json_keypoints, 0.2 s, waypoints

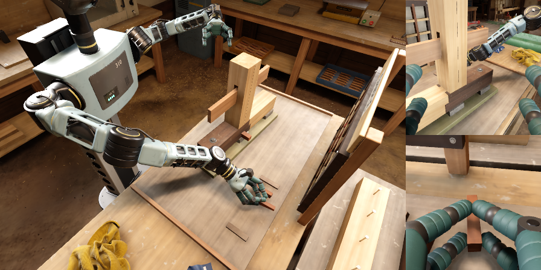R 733 -109 62, 86 -11 -50, -12 -99 0, 0, tips 19 -8 130, 19 6 130, -19 14 132, -19 -12 132. L 378 387 349, 40 -91 -13, -91 -41 3, 95, tips 19 56 131, 19 -55 131, -19 -55 131, -19 55 131. Base. Camera 688 -521 807, -26 61 -75, 92 38 0
{"right": {"points": [630.1, -96.1, 122.4, 734.2, -98.8, 62.0, 731.8, -118.7, 62.0], "thumb": [18.8, -7.8, 130.4], "index": [18.6, 6.0, 130.4], "middle": [-18.6, 13.9, 131.7], "ring": [-18.6, -12.5, 131.6]}, "left": {"points": [329.9, 495.5, 365.3, 325.9, 363.2, 351.1, 430.8, 410.4, 347.8], "thumb": [18.6, 55.8, 130.7], "index": [18.6, -55.4, 131.1], "middle": [-18.6, -55.4, 131.1], "ring": [-18.6, 55.4, 131.1]}, "base": [0.0, 0.0, 0.000]}

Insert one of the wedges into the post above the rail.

{"right": {"points": [629.8, -96.6, 132.5, 734.0, -99.4, 72.2, 731.5, -119.2, 72.2], "thumb": [18.4, -6.4, 130.0], "index": [18.6, 3.6, 129.4], "middle": [-18.6, 7.8, 129.9], "ring": [-18.6, -6.0, 129.2]}, "left": {"points": [329.9, 495.5, 365.4, 325.6, 363.2, 351.1, 431.0, 410.6, 347.7], "thumb": [18.6, 56.0, 130.6], "index": [18.6, -55.8, 131.0], "middle": [-18.6, -56.0, 131.0], "ring": [-18.6, 55.7, 131.0]}}
